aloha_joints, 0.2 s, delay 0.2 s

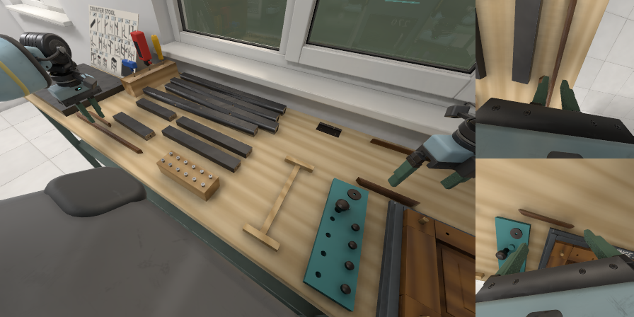R joints 123 27 -89 72 92 -93 15, 620 -178 99, 0 0 -100, 51 -86 0, 110. L joints 132 94 -99 70 -92 92 -112, 351 737 74, 0 0 -100, -100 -2 0, 24. Torso joints 362. Base. Head 34 49. Camera 195 44 440, 55 37 -75, 56 -83 0
[2.297, 1.633, -1.721, 1.222, -1.601, 1.609, -1.962, 0.22, 2.151, 0.466, -1.553, 1.258, 1.598, -1.625, 0.257, 1.00, 0.362, 0.000, 0.000, 0.000, 0.589, 0.849]

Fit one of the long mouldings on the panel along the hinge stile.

[2.288, 1.633, -1.729, 1.220, -1.595, 1.593, -1.963, 0.22, 2.151, 0.466, -1.553, 1.258, 1.598, -1.625, 0.257, 1.00, 0.362, 0.000, 0.000, 0.000, 0.601, 0.849]
